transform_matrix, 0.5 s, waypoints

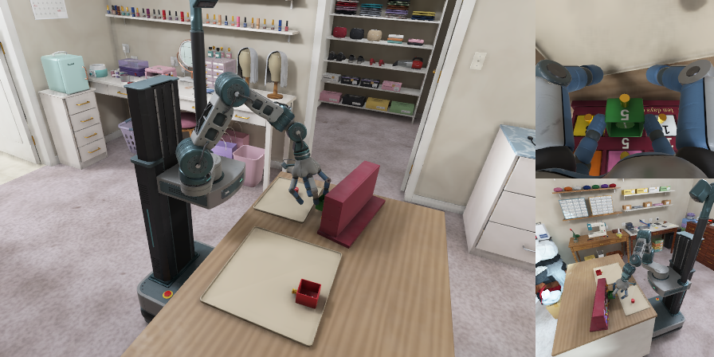R 503 77 65, 38 -9 -92, 78 56 27, 77, tips 0 -48 157, 48 0 157, 0 49 157, -48 0 157. Base. Camera 765 -961 744, -35 79 -50, 90 43 5
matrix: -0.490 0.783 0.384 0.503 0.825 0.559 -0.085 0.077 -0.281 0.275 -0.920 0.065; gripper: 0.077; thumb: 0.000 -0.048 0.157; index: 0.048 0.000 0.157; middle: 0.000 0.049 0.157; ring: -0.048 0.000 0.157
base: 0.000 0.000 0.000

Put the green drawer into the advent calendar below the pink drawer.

matrix: -0.487 0.786 0.380 0.515 0.829 0.553 -0.080 0.075 -0.273 0.276 -0.922 0.060; gripper: 0.063; middle: 0.000 0.025 0.151; ring: -0.026 0.000 0.151
